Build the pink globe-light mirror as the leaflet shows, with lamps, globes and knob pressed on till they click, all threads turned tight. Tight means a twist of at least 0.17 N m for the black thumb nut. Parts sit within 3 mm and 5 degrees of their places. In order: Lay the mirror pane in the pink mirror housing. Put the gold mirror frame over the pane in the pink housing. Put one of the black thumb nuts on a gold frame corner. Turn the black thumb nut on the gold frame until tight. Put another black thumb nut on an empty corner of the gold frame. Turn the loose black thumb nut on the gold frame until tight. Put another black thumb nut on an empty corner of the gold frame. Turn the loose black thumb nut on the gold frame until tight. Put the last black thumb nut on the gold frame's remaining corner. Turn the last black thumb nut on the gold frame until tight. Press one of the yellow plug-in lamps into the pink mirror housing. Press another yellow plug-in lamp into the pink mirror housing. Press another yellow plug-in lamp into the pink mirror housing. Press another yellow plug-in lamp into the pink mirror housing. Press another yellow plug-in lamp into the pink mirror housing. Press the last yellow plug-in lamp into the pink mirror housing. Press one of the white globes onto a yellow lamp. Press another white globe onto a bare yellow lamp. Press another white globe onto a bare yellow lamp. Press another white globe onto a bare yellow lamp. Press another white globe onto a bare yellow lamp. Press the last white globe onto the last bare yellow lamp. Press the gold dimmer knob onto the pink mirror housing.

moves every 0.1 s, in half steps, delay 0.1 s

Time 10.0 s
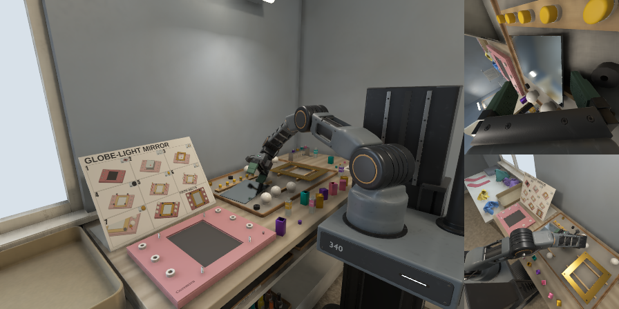C515 R524603520452568444544574552093e572529477

R489498485
R486490481498500500500
R487478485
R491470491
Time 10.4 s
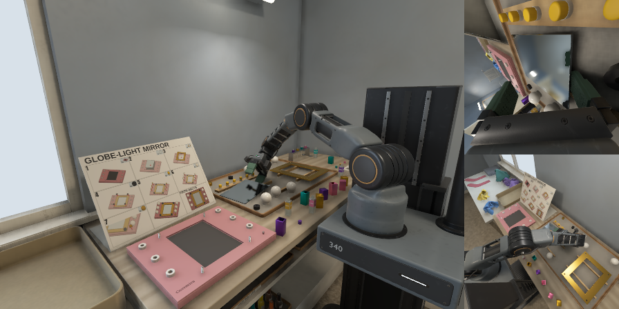C515 R522601517453568443544574551094e571526475

R493468491
R493468493
R493466493
R493466493
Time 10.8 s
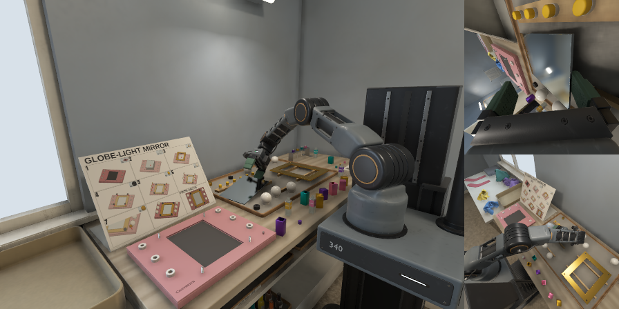C515 R521595515453568444544574551094e571522474

R493466491
R493468491
R493468493
R493470493
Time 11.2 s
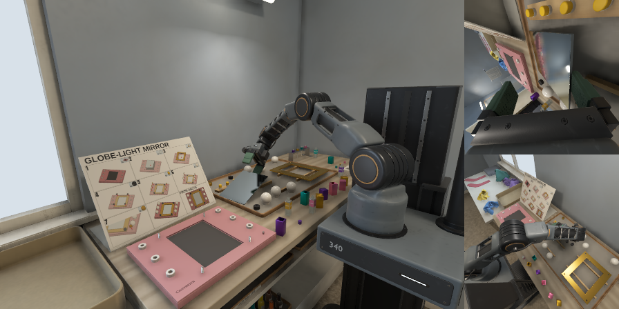C515 R519588514453567443544574551094e571517471

R495472492
R497482494
hold
hold
